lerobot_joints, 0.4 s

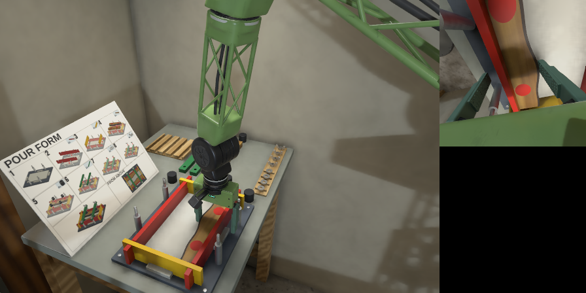R joints -6 58 113 0 10 -110, 790 72 45, 0 0 -100, 90 43 0, 98. Torso joints 862. Base. Camera 308 463 663, 66 -55 -51, -65 -76 0
{"j1.pos": -5.6, "j2.pos": 57.6, "j3.pos": 112.5, "j4.pos": 0.1, "j5.pos": 9.7, "j6.pos": -110.1, "grip.pos": 94, "t1.pos": 861.5, "forward.pos": 0.0, "left.pos": 0.0, "turn_left.pos": 0.0}

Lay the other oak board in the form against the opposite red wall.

{"j1.pos": -5.3, "j2.pos": 51.8, "j3.pos": 112.8, "j4.pos": 0.1, "j5.pos": 15.1, "j6.pos": -110.4, "grip.pos": 94, "t1.pos": 861.6, "forward.pos": 0.1, "left.pos": 0.0, "turn_left.pos": 0.0}
